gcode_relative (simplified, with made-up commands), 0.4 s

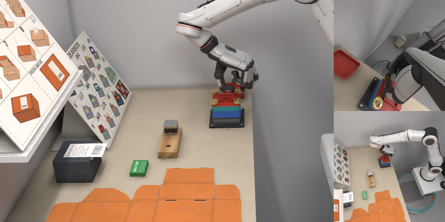R 433 -277 883, -4 -1 -100, -100 -5 4, 7, tips 24 46 155, 26 84 157, 9 63 94, -14 59 83, -30 58 76. Base. Camera 423 1433 1677, 13 -89 -44, -99 -11 -9

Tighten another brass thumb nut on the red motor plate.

G91 G1 X1.2 Y0.4 Z0.1 A0.0 B0.1 C-23.3 S0.0
M100 (thumb) 0.2 3.0 -2.0
M100 (index) 0.4 -2.0 -2.1
M100 (middle) 0.0 0.5 -2.5
M100 (ring) -0.9 0.8 -1.5
M100 (little) -0.7 -0.2 -1.0
